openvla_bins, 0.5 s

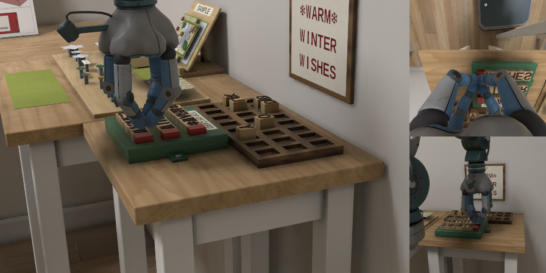R -88 -29 926, 4 94 33, 42 -31 85, 3, tips 0 -11 155, 10 0 154, 0 10 154, -10 0 156. Base. Camera 337, -4 -94 -33

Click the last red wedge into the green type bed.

175 82 113 128 128 128 99 128 117 129 139 128 130 128 139 130 116 128 130 128 128 128
